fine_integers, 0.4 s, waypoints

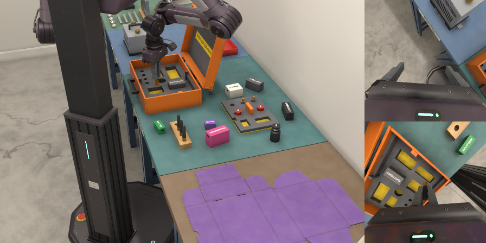R 178 -117 939, 0 1 -100, -100 9 0, 12. L 337 337 970, 34 0 -94, 0 -100 0, 110. Base. Camera -1229 -908 1817, 74 36 -57, 42 -91 -3
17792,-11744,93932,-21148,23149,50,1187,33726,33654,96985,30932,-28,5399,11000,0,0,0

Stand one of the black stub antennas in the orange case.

25209,-3752,94104,-21219,23178,-19,33,33770,33656,96933,30938,-35,5398,11000,-13,2,1
